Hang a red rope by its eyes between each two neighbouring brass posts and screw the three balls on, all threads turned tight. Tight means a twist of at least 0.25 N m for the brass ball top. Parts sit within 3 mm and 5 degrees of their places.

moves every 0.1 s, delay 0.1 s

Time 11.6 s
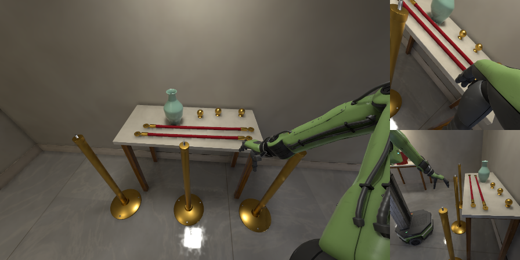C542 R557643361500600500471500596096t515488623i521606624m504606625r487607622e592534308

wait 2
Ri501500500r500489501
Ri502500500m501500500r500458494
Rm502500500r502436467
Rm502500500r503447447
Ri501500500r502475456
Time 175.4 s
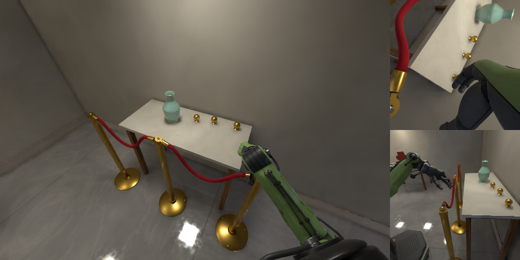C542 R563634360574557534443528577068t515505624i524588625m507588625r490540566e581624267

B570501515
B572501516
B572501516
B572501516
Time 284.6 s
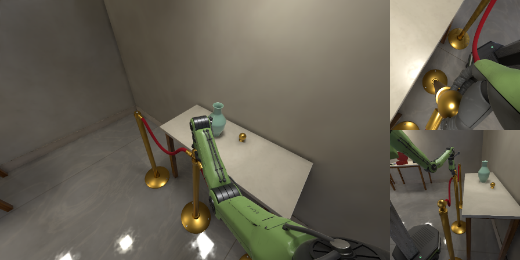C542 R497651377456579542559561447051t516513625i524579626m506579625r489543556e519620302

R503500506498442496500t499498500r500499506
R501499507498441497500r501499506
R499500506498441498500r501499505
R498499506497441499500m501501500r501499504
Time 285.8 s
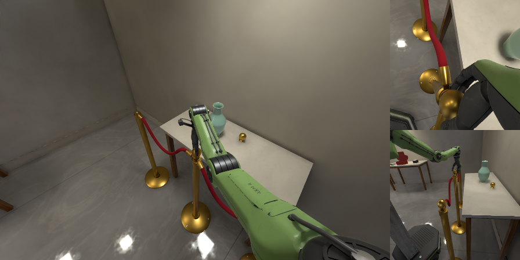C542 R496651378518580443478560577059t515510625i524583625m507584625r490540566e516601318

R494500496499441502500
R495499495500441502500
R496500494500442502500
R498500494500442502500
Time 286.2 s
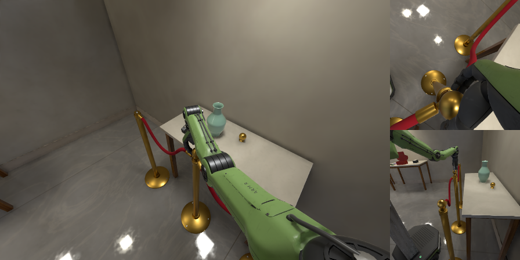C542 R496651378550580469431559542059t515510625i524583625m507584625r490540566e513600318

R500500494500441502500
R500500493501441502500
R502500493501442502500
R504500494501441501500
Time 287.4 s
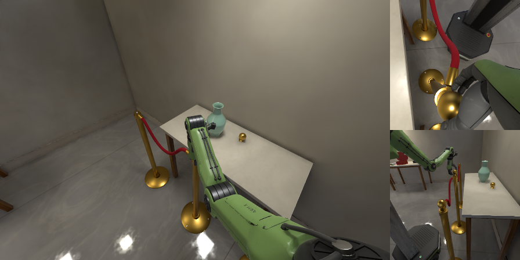C542 R497651376492580559506560420059t515510625i524583625m507584625r490540566e515618303

hold
hold
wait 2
R501501500
hold
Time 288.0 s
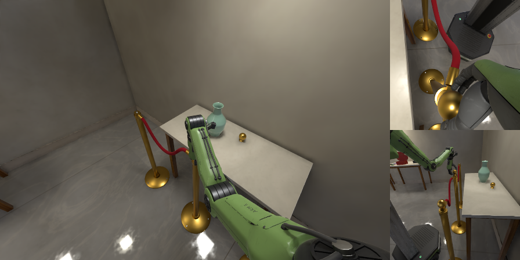C542 R497651376492580559507560420059t515510625i524583625m507584625r490540566e515618303

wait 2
Rt500504500i500495500m500495500
hold
Ri500495500m500495500
Rt500504500i500495500m500495500
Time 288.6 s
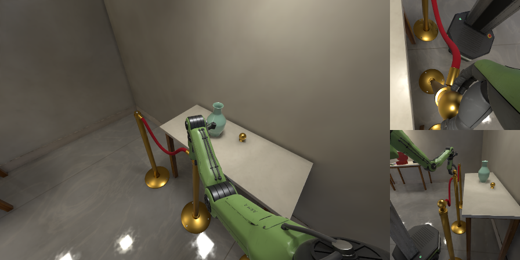C542 R497651376492580559507560420053t515512625i524580625m507580625r490540566e516618303

Rt500504500i500495500m500495500
Ri500495500m500495500
Rt500500499i500499500m499500500
Rt500506499i500497499m500498499
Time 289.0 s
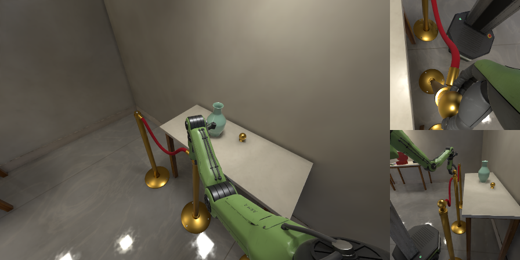C542 R497651376492580559507560420046t515514625i524575626m507576625r490540566e516618303

Rt501513498i499495499m500495498r500500497
Rt501517498i499492499m500492498
R499499500500511500500
R497499500499529501500t501517497i499491498m500492498r500500497
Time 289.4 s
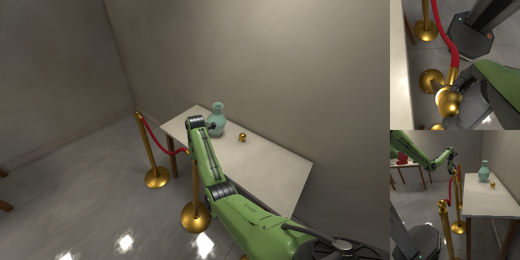C542 R497651376492580559507560420044t515516624i524575625m507576625r490540564e516618303

R494500501498545501500i499491498m500491498
R493500502498555501500t503516497r500500497
R494500503498560500500r500500497
R494500505498561499500
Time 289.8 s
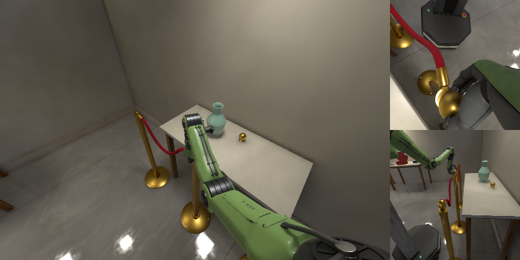C542 R497651377529582550455558432044t514517624i524575625m507576625r490540560e512613307

R495500506498561499500t504515498r500501497
R497500506498561499500
R498500506499562498500
R500500506499561498500r499501499
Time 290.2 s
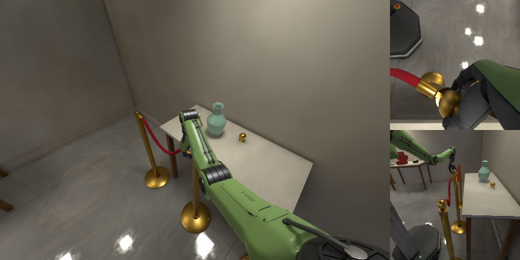C542 R496651377556582514421558480044t515517624i524575625m507576625r490541557e511606313

R501500506500561498500
R503500505501561498500
R505500504501562498500
R506500503501561498500
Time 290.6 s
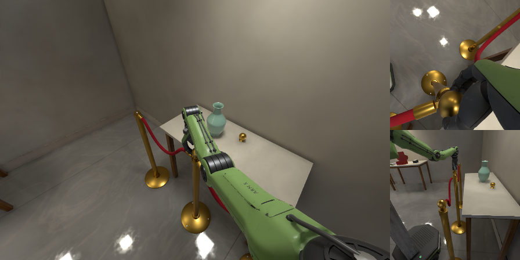C542 R496651378544580460440560553044t515516624i524575625m507576625r489542556e514599318

R506500502501561498500
R507500500501561498500
R507500499502561498500
R507500497502561499500
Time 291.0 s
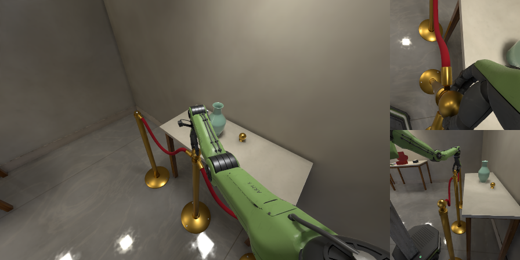C542 R496651378500580441504559580044t515516624i524575625m507576625r489542556e518603317

R507500496502561499500
R506500494502561499500
R505500493502561500500
R504500492503561500500
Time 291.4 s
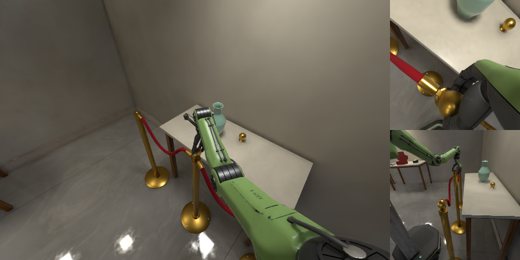C542 R497651378457582463565557551044t514517624i524575625m507576625r489542556e521612311

R502500492502561501500
R501500492502561502500
R499500492502561502500
R498500492502561503500
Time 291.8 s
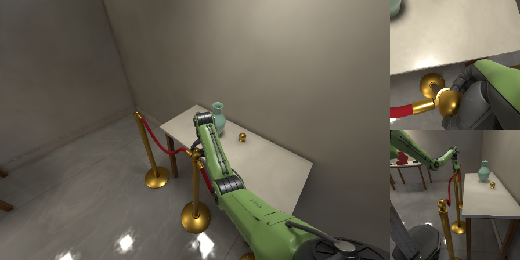C542 R497651377443582506582557494044t515517624i524575625m507576625r489542556e521617306

R497500494501558503500
R496500495500554503500
R496500497499540503500
R498500498500520501500
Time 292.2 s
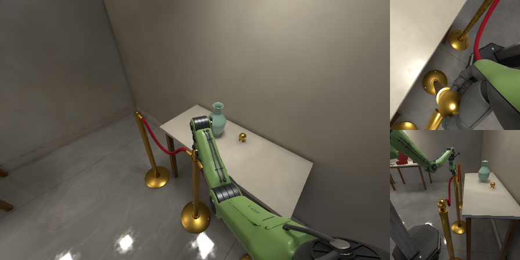C542 R498651377463579548549561438044t515516624i524575625m507575625r489542556e519620302

hold
R499500500500501500500
hold
hold
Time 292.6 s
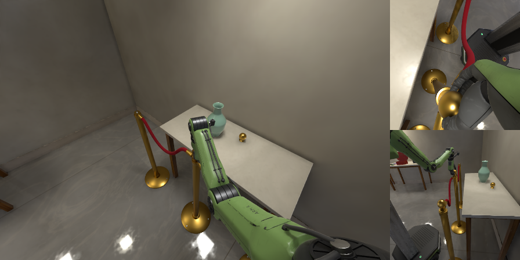C542 R497652377472579554537561430044t515516624i524574625m507575625r489542556e518619302

R499499500501499500500t502513498i499494499m499494498r500501500
R500499500501497500500t501504500i500498500m500498500r500501500
R501500500501492500500t500499500i500501500m500501500r500499500
R501500500501485499500t500498500i500502500m501502500r500499500
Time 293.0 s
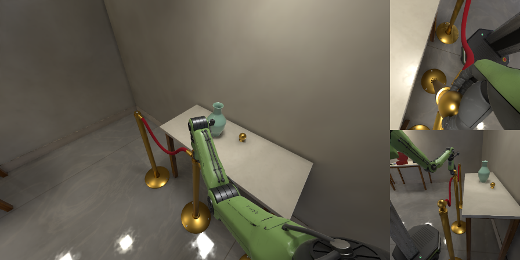C542 R497652377471579554538561430044t515516624i524575625m506576625r489543556e518620302

R502500502500469498500t499497500i500503500m500503500
R503499504499452497500t499496500i500504500m500504500
R504499506499443496500t499495500i500506500m500506500r500499504
R503500506499442497500t500497500r501498506
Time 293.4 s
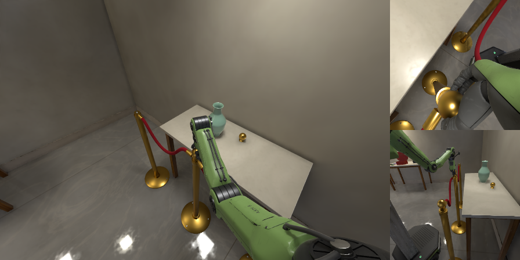C542 R497651377450581532569559459052t515512625i524579625m507579625r489542556e521618304

R501500506498442497500t500499500m500503500r501498506
R499499506498441498500r500499506
R498499507498441499500r500500504
R497500506497441499500
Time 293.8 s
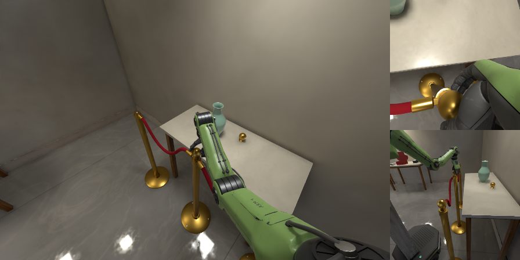C542 R498651378444583490581556515058t515510625i524583625m507583625r490540563e522615308

R496500505497442500500
R495500504498441500500r500500501
R494500502498441501500
R494500501498441501500
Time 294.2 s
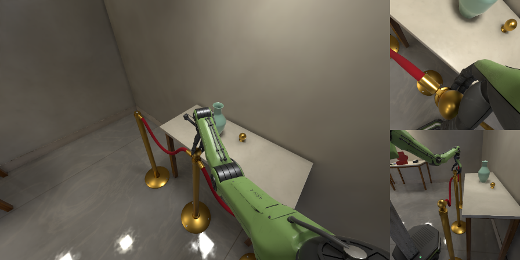C542 R497651378477581446536558573058t515510625i524583625m507583625r490540566e519605316

R494500500499442501500
R494500499499442502500
R494500498499441502500
R494500496499441502500
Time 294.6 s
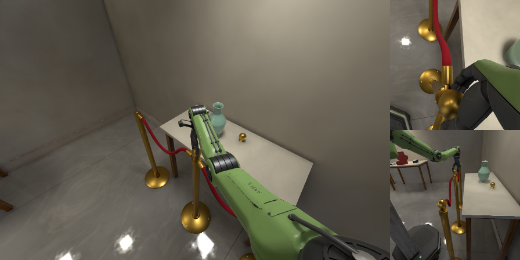C542 R497651378518580443478560577058t515510625i524583625m507583625r490540566e516601318

R495499495500441502500
R496500494500441502500
R498500494500442502500
R500500494500442502500
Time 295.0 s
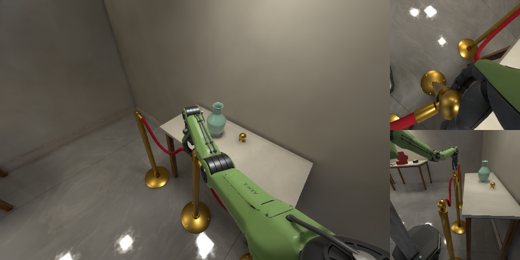C542 R496651378555581480424559526058t515510625i524583625m507583625r490540566e512603316

R500499493501441502500
R502500493501442502500
R504500494501442501500
R505500496502441501500
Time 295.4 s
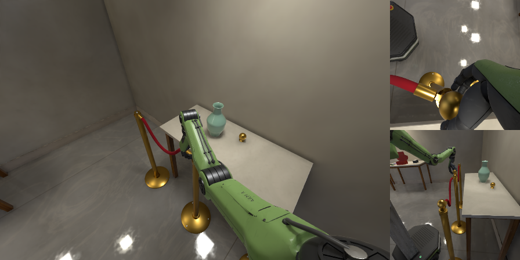C542 R496651377553582522424557469058t515510625i524583625m507583625r490540566e511609311

R505501497502441500500
R506501497502442500500
R507500499502446499500
R507500500502454499500
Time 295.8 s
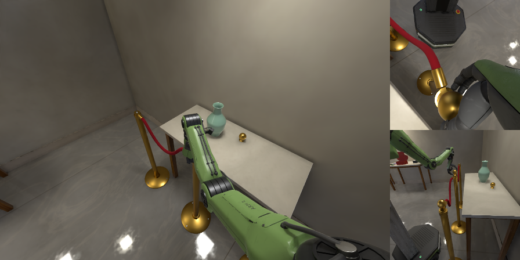C542 R496651376512581558478559422058t515510625i524583625m507583625r490540566e514617304

R504500501501471499500
hold
hold
hold
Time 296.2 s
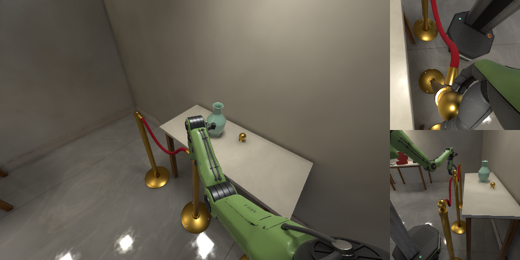C542 R497652376492580559507560420058t515510625i524583625m507583625r490540566e515618303

Rt500504500i500495500m500496500
Rt500505500m500495500
Ri500495500
Rt500504500i500495500m500495500
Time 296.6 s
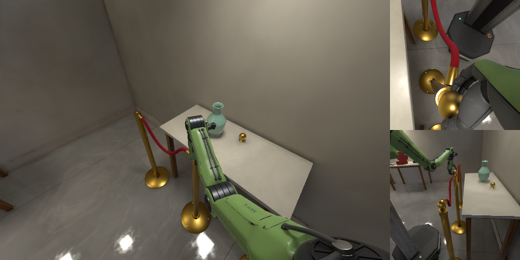C542 R497651376492580559507560420051t515513625i524579625m507579625r490540566e515618303

Rt500504500i500495500m500495500
Rt500499500i500495500
Rt500500499i499500500m499500500
Rt500507499i499498499m500498499r500500499
Rt501514498i499495499m500496499r500500497
Rt501517498i500492499m500493498
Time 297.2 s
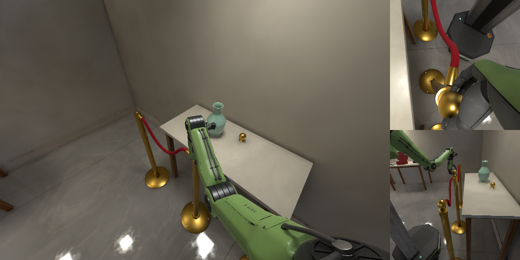C542 R497651377492580559506560420045t515515624i523576625m506575625r490540565e516618303

R500500499500503500500r500500497
R498500499499519500500t501516498i499491499m500492498r500500497
R496500500498537501500
R494500501498551501500t503516498r500500497
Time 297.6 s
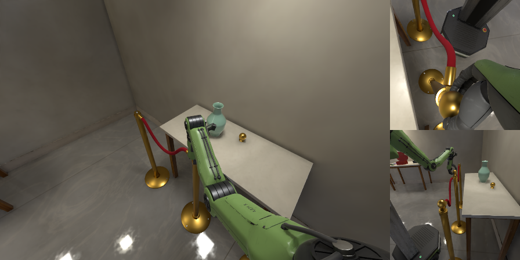C542 R497651377502580559492559420044t513516624i524575625m506575625r490540562e515618303

R493500502498558500500r500501497
R494500504497561500500
R494500505498562499500
R496500506498561499500t505516498m499491498r500501498
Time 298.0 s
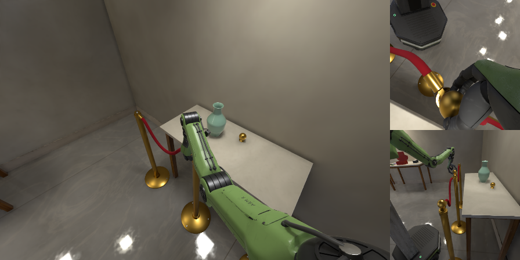C542 R497651377548582531431557456044t514517624i524575626m507576625r490541558e512610310

R497501506499561499500
R499501506499561498500
R500501506499561498500t503515498i499490498r500501499
R502501506500561498500
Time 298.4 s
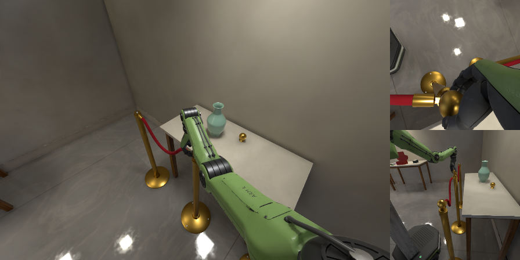C542 R496651378558581488420559514044t515517624i524576626m506576625r490542557e512603315

R503501505501561498500
R505501504501561498500
R506501502501562498500
R507500501502561498500
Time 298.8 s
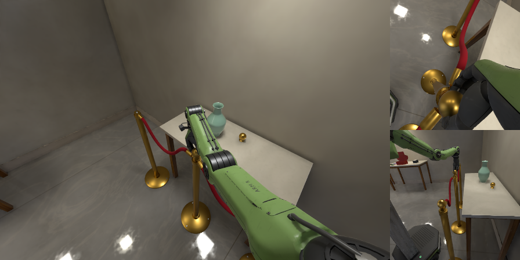C542 R496652378525580445469560574044t515516625i524575625m506575625r490543556e515599319

R508500499502561498500
R507500498502561499500
R507500496502561499500
R507500495503561499500
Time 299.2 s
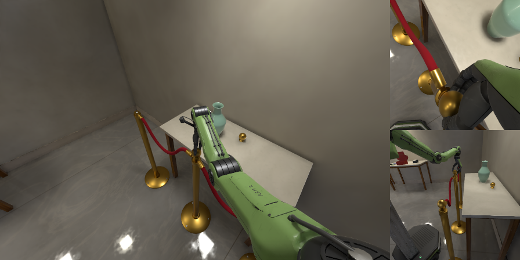C542 R497652378482581444530558576044t515516624i524575625m506575625r490543556e518604316

R506500494503561499500
R505500493503562500500
R504501492502561501500
R502501492502561501500
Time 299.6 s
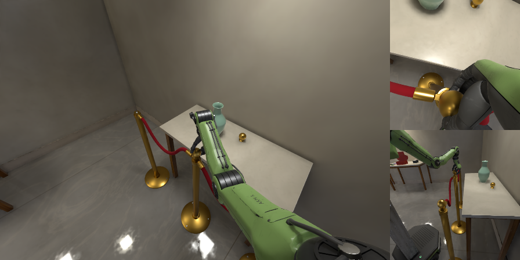C542 R497652378447583481578556528044t515517624i524576625m506575625r490543556e521613310

R501501492502561502500
R499501492501561502500t501515498
R498501493501560503500
R497501494500556503500
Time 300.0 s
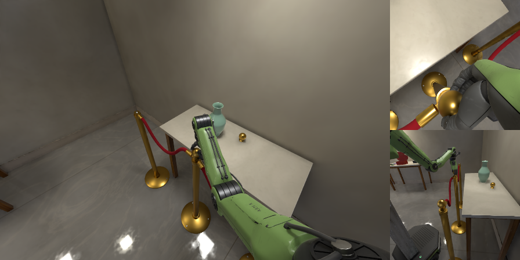C542 R497652377449581531570559461044t516516625i524576625m506575625r490543556e521618304

R496501496499548503500
R497500498499530502500t500516497m500493498
hold
R499500500500502500500
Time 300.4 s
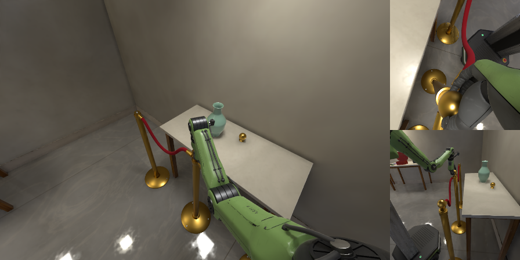C542 R497652377471579554537561430044t516516625i524575625m506574625r490543556e518619302

hold
Ri499492499
R500500500500495500500t500508499i500496499m500497499
R501500500500488499500t500499500i500501500m500501500
R502500502500474498500t500498500i500502500m500502500
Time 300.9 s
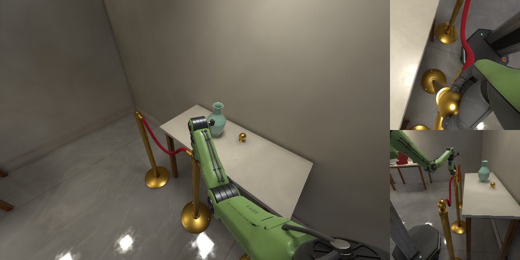C542 R497652377470579553538561430044t516516624i524575625m506574625r490543556e518619302

R503500503500457497500t499497500i500503500m500503500
R504498505500445497500t499497500i500503500m500504500
R504496506499441497500t499493500i500508500m500509500r500499503
R502495507499441497500t500486500i500516500m500516500r500499505
